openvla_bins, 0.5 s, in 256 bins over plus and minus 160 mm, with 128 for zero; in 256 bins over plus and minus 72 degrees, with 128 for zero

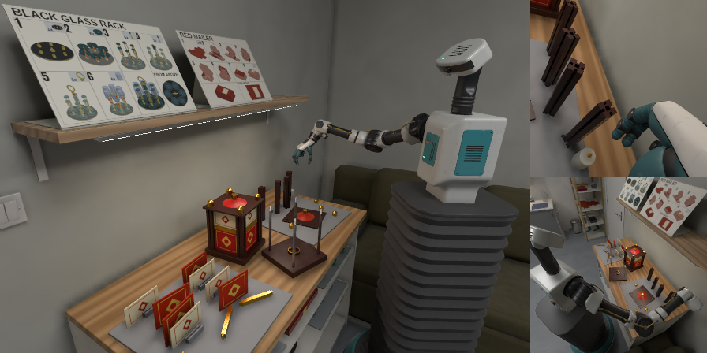R 222 -83 1733, -1 95 33, -97 7 -22, 55, tips 15 12 124, 24 82 125, 6 82 125, -10 40 66, -21 39 60. Base. Camera 724, 0 -94 -33

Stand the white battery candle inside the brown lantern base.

127 128 128 128 128 128 147 128 128 128 128 128 128 128 128 128 128 128 128 128 128 128 127 87 137
